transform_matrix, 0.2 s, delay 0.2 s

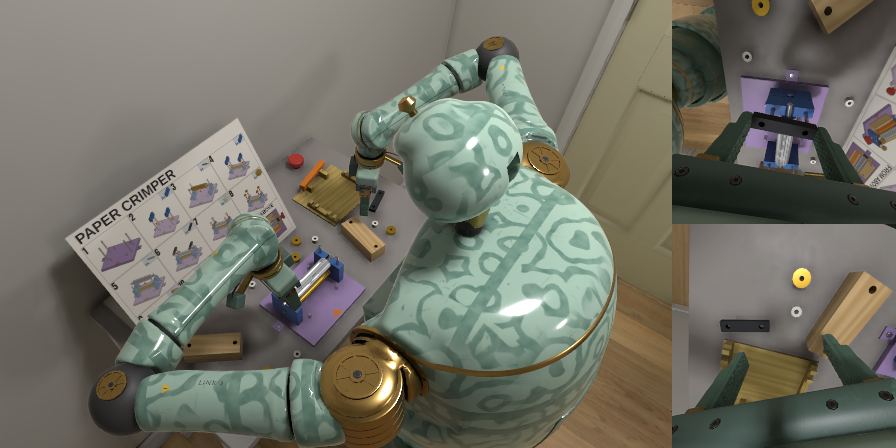R 414 -252 78, 0 0 -100, -48 88 0, 87. L 371 96 132, -3 -20 -98, 99 -13 0, 72. Base. Camera -37 448 996, 39 -50 -78, -78 -62 1
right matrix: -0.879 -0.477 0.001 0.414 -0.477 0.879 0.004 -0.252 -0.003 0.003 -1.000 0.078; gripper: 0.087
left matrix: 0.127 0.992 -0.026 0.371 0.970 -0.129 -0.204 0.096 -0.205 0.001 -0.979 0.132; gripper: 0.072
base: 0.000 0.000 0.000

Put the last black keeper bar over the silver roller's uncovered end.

right matrix: -0.967 -0.255 0.000 0.419 -0.255 0.967 0.003 -0.310 -0.001 0.002 -1.000 0.057
left matrix: 0.009 1.000 0.004 0.377 0.978 -0.008 -0.209 0.083 -0.209 0.006 -0.978 0.136; gripper: 0.061
